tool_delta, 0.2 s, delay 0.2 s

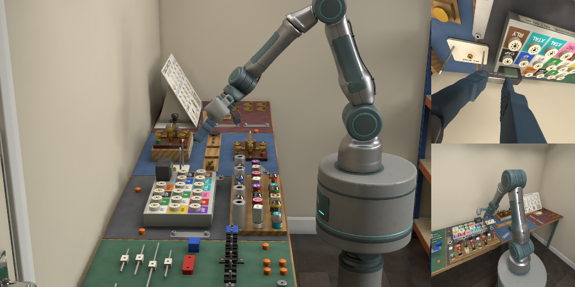R -65 692 2116, -62 77 -17, -1 -22 -97, 29. Base. Camera 1626, 0 32 95, 100 1 0

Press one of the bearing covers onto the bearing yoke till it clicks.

R500500499500500500471 B490433500
